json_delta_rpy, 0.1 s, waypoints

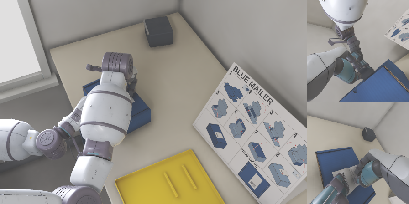R 738 21 100, -13 -9 -99, 81 56 -15, 8, tips 22 43 154, 30 71 154, 6 71 154. L 657 28 115, 84 33 -44, -47 1 -88, 0, tips 21 -50 152, 30 -69 153, 5 -67 154. Base. Camera 290 -752 1141, 38 51 -77, 80 -60 0

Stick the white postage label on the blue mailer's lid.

{"right": {"position": {"x": -0.8, "y": -1.0, "z": -6.3}, "rotation": {"roll": -0.3, "pitch": 0.3, "yaw": 0.0}, "grip": 0.08, "index": {"index_x": 0.4, "index_y": 2.8, "index_z": 1.2}, "middle": {"middle_x": -1.0, "middle_y": 3.6, "middle_z": 0.5}}, "left": {"position": {"x": 1.1, "y": 0.1, "z": 0.8}, "rotation": {"roll": 0.2, "pitch": 0.5, "yaw": 0.0}, "grip": 0.01, "thumb": {"thumb_x": 0.0, "thumb_y": -6.5, "thumb_z": -2.0}, "index": {"index_x": -1.0, "index_y": 1.0, "index_z": 0.0}, "middle": {"middle_x": 0.8, "middle_y": 2.5, "middle_z": -1.4}}, "base": {"forward": 0.2, "left": 0.7, "turn_left": 0.0}}
